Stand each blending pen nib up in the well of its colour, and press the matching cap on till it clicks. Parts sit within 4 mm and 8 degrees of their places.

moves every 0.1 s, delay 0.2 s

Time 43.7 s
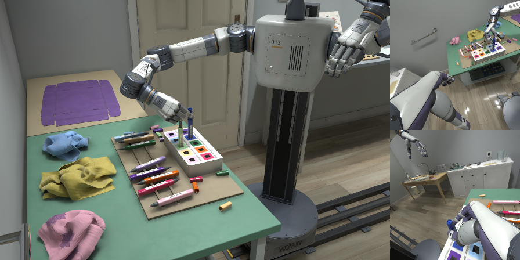C526 R492625533568562538551497414005t515532625i516560626m506544567r490541559l479541554e460595614 L606571504500598521579488560096t515512623i521394624m504394625r487393622l472396602e701528541

Rt500496500i499506500r500499503l500499503
Rt499499500m500500502r500498503l500499504
Ri500500499m500500502r500499503l501499504
R500499500m500500502
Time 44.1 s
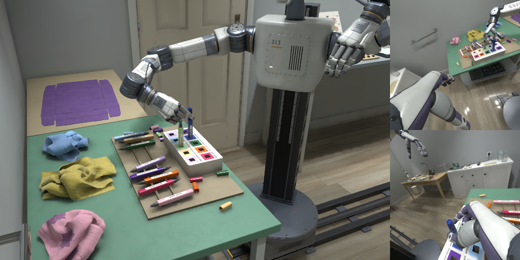C526 R492625533568562538551497414014t516526625i515566626m506544569r490540562l478540556e460595614 L606571504500598521579488560096t515512623i521394624m504394625r487393622l472396602e701528541

Rm500500502r500500502
R500492500m500500502r500500502l500500501
R499481500m500500502
R494472502500501502500m500500502r500501501
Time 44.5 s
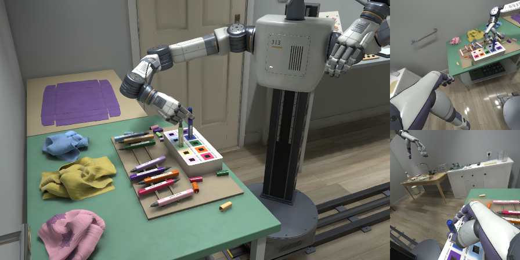C526 R492624533568562538551497414013t515527625i515566625m506544571r490539565l479539559e460595614 L606571504500598521579488560096t515512623i521394624m504394625r487393622l472396602e701528541

R485468504500501505500m500500502
R474478506499501508500m500500502
R464495508499502511500
R458514509499503513500e498492508
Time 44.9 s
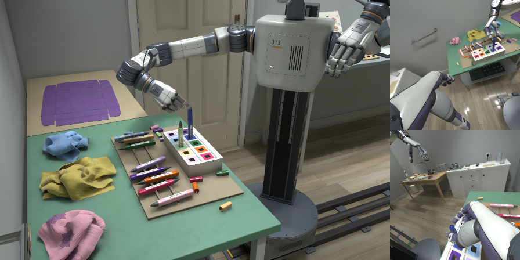C526 R486613534564567537550500413012t515527625i515566625m507543574r490540566l479539560e459590615 L606571504500598521579488560096t515512623i521394624m504394625r487393622l472396602e701528541

R457526509499503514500e498494506
R457532509498502514500
R458534509498502514500
R457535510499503514500
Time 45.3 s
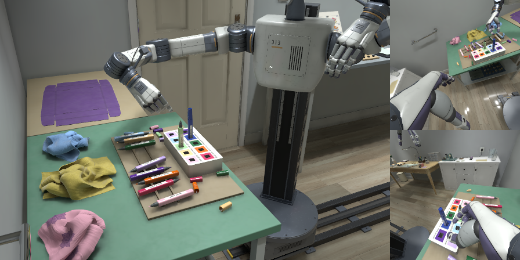C526 R468622538552579533546507411012t515527625i515566625m507543574r490540566l479539560e458588617 L606571504500598521579488560096t515512623i521394624m504394625r487393622l472396602e701528541

R457534510499503515500
R459534509499502514500
R461534509498502514500
R467532507499502512500
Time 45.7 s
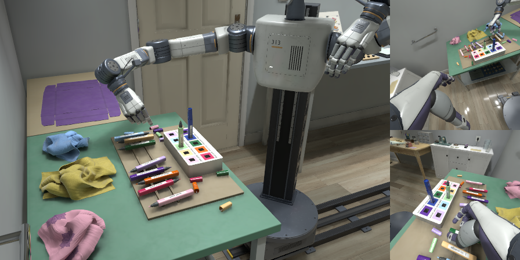C526 R450637542537588530540514410012t515527625i515566625m507543574r490540566l479539560e459590619 L606571504500598521579488560096t515512623i521394624m504394625r487393622l472396602e701528541

R476527505499502508500
R486519503499501505500e500501499
R494509501
hold
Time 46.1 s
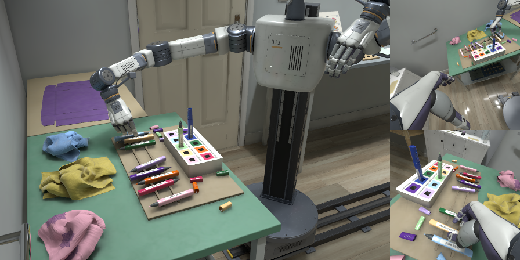C526 R439648544527592528536517408012t515527625i515566625m507543574r490540566l479539560e459592618 L606571504500598521579488560096t515512623i521394624m504394625r487393622l472396602e701528541

hold
hold
R500507500
R500514500501500500500
R501516500
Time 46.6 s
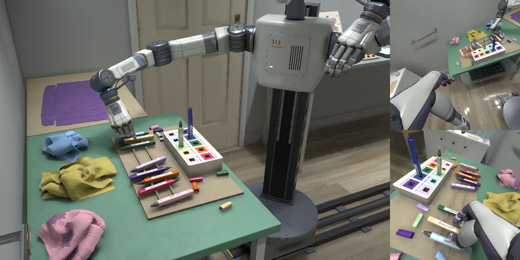C526 R439649544526593528536517408012t515527625i515566625m507543574r490540566l479539560e459592618 L606571504500598521579488560096t515512623i521394624m504394625r487393622l472396602e701527541

R500512500
R500506500
hold
hold
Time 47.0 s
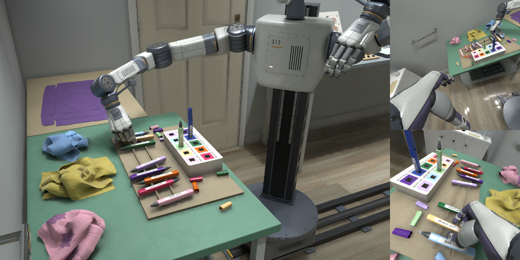C526 R439654544526592529536518409012t515527625i515566625m507543574r490540566l479539560e459594617 L606571504500598521579488560096t515512623i521394624m504394625r487393622l472396602e701527541

Rt500506499i500496500
hold
Rt500505500i500496500
Rt500503500i500496500
